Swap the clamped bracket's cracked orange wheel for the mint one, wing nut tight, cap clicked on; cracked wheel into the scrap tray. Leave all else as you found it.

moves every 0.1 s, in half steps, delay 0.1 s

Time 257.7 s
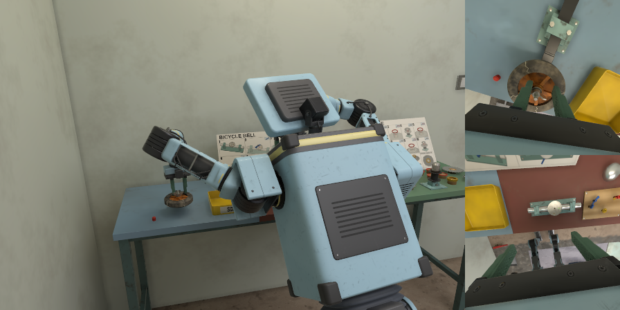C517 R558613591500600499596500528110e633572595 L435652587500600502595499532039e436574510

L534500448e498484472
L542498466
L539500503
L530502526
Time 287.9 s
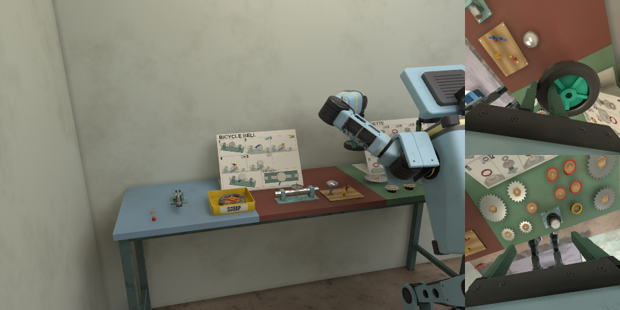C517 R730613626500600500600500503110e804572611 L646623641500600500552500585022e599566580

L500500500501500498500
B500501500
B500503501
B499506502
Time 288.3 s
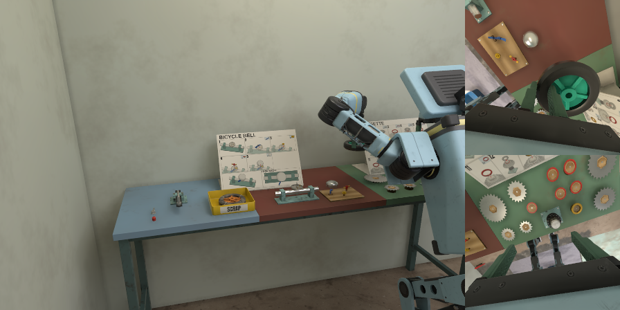C517 R730613626500600500600500503110e804572611 L645623641500600500552500585022e598566580

B499508502
B499511503
B499513503
B499515504
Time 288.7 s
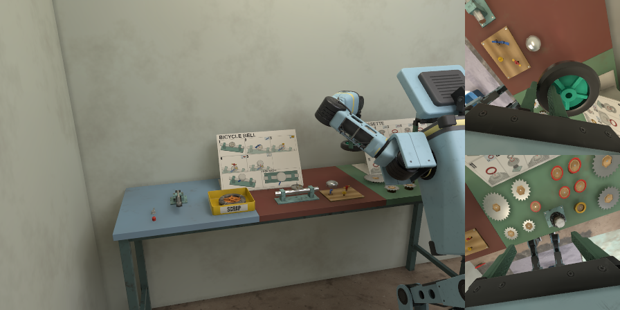C517 R726613625500600500600500504110e800572611 L641623640500600500551500586022e595566579

B499518504
B499520505
B498522506
B498524507
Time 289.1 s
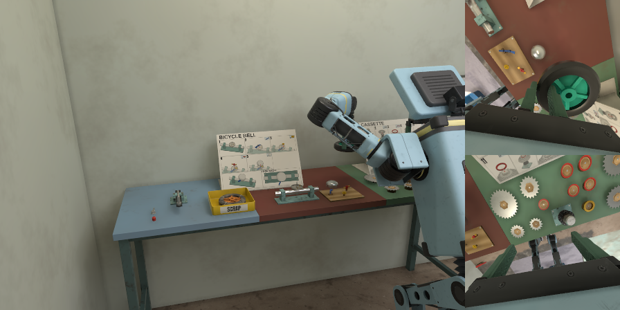C517 R715613625500600500600500505110e789572611 L630623638501600500550500587022e584566576

B498526507
B498528507
B498529507
B498531508
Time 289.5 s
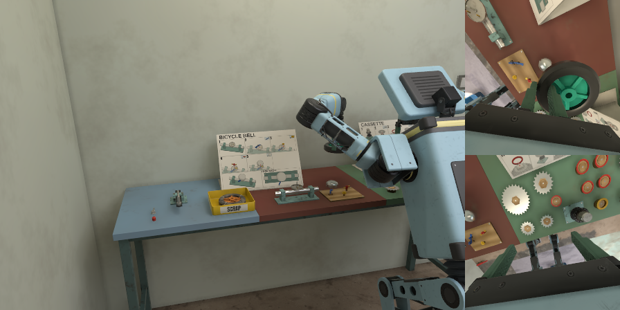C517 R703613623500600500600500507110e779572612 L617623635501600500548500588022e574566572

B497533509
B497534509
B497535509
B497537509
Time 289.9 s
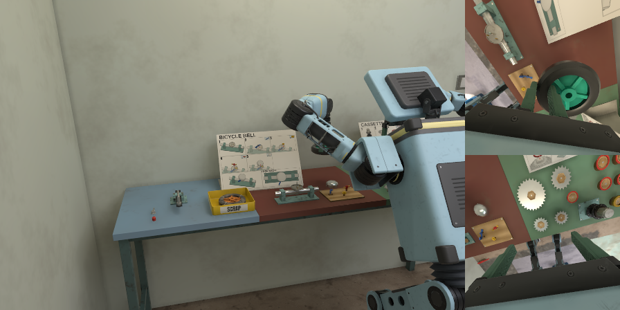C517 R686613621500600500600500510110e763572611 L600623630501600500546499589022e559566567

B497538510
B497538510
B497539510
B497540510
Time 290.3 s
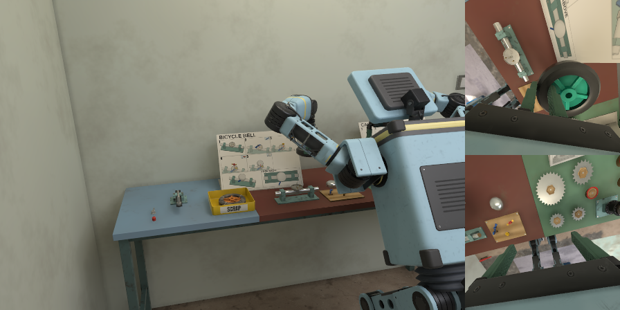C517 R666613618500600500599500513110e744572611 L581623625501600500543500590022e542566560

B497540511
B496540511
B496540511
B497541510
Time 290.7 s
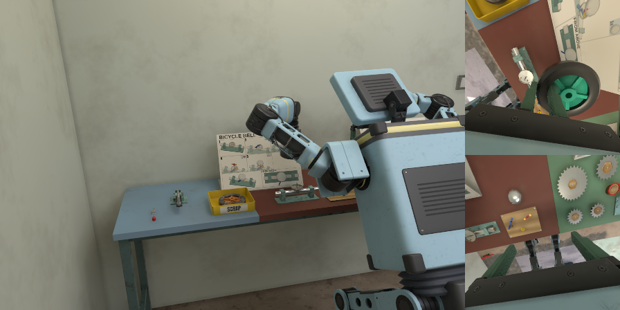C517 R643613614500600500599500516110e719572609 L558623617501600500540500592022e519566551

B497541510
B497541511
B497540511
B497539510
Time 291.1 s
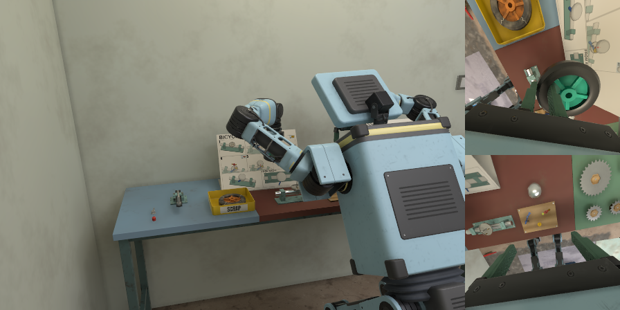C517 R623613609500600500598500520110e698572607 L537623610501600500537500593022e500566542

B497538510
B497538510
B497537510
B497536509
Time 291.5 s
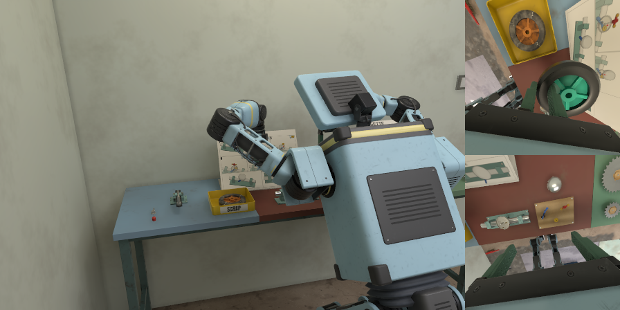C517 R606613605500600500598500522110e684572605 L520623604501600500535500594022e488566536

B497535509
B497533509
B497532508
B498530508
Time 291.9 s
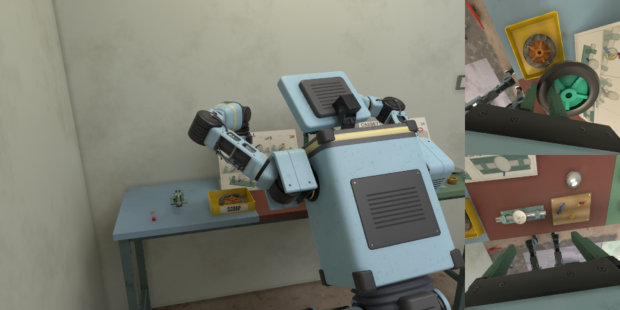C517 R587613600500600500597500525110e663572601 L502623596501600500532500595022e469566526

B498529507
B498527507
B498525506
B498522506
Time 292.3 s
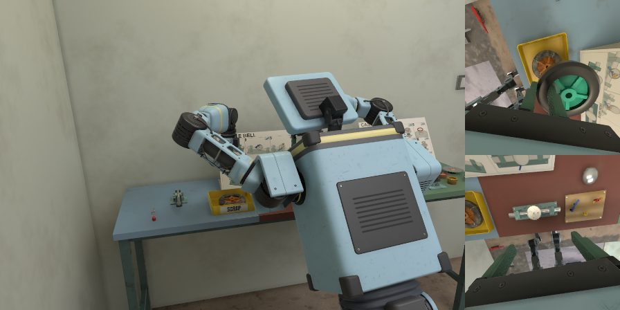C517 R575613596500600500596500527110e652572599 L490623590501600500530500595022e460566521

B498520506
B498519505
B499517504
B499514503
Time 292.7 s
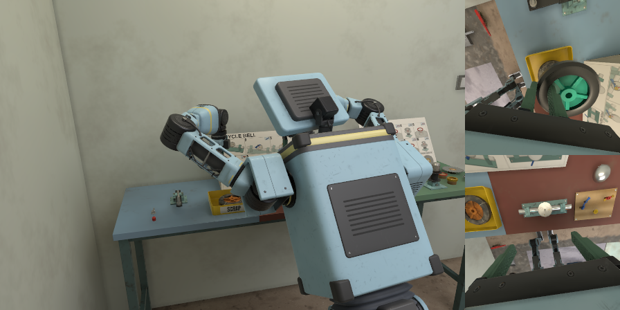C517 R565613592500600500596500528110e640572596 L479623585501600500529499596022e449566514

B499511503
B499509503
B500507502
B500505501
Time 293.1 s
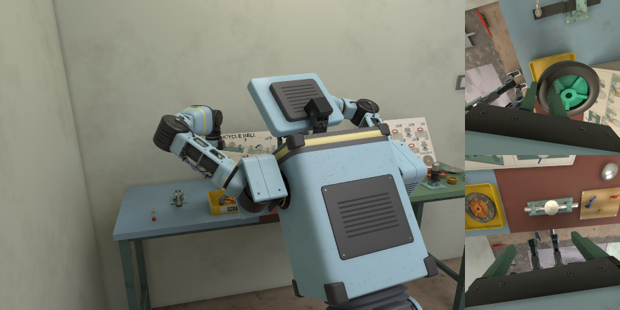C517 R560613590500600500596500529110e635572595 L475623583501600500528499596022e445566512

hold
hold
hold
L472506495500508500500
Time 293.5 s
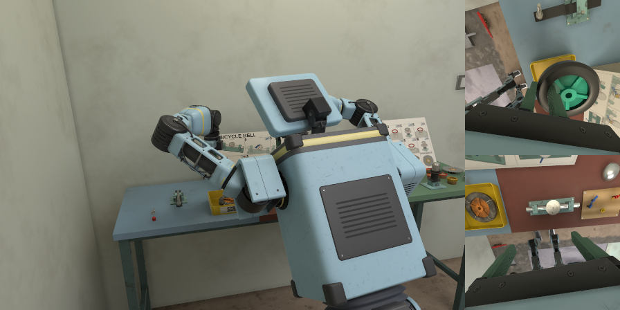C517 R560613590500600500596500529110e635572595 L474623583501600500528500596022e444566511

L439516489500516500500
L416522484500520500500
L403524480502524501500
L401524481502526501500
